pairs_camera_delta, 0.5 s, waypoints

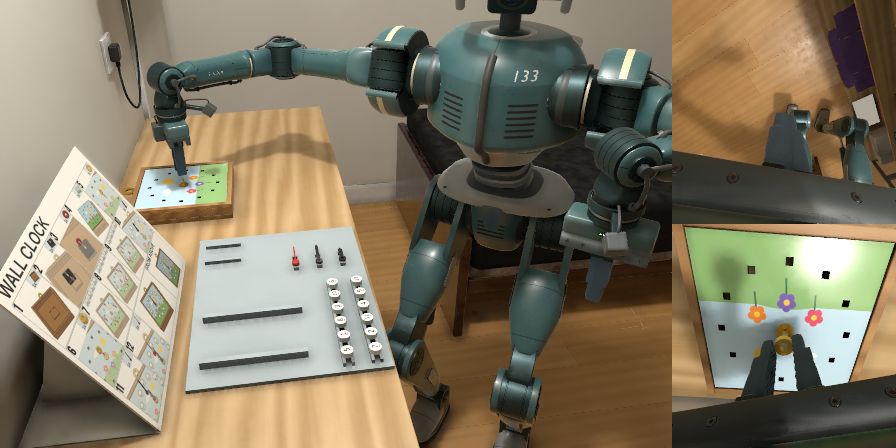R -357 -129 1403, 2 85 52, 41 47 -78, 19. L 367 95 868, 3 85 53, -83 -27 48, 0. Base. Camera 690, -3 -85 -52

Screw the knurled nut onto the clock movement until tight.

R: position x=+1 y=+13 z=+7 rotation rx=-0.4 ry=+0.2 rz=-0.3 grip=-19 | base forward=+0 left=+0 turn_left=+0.0
